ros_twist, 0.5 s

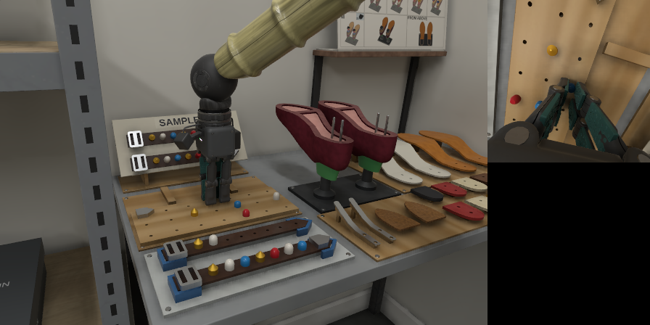R 892 -28 19, 0 0 -100, 100 -4 0, 12. Camera 291 218 325, 83 -43 -35, -45 -89 2

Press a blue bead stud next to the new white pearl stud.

twist: {linear: {x: -0.023, y: 0.004, z: 0.033}, angular: {x: 0.00, y: 0.00, z: 0.00}}
gripper: {position: 0.000}
